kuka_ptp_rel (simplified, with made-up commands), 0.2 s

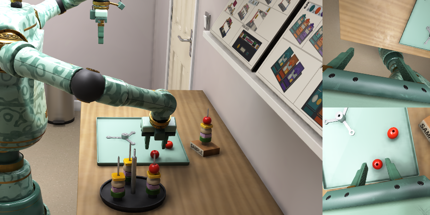R joints 90 43 -105 81 -84 65 -82, 528 -194 53, -1 45 -89, 100 3 0, 46. L joints 108 75 -75 124 163 -142 107, 348 342 302, 0 0 -100, 0 -100 0, 110. Torso joints 356. Base. Camera 312 -1795 771, 13 93 -34, 99 -12 5

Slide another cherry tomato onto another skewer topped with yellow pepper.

R: PTP_REL {A1 -1.77, A2 -0.73, A3 0.11, A4 -1.43, A5 0.12, A6 -1.19, A7 -0.67}
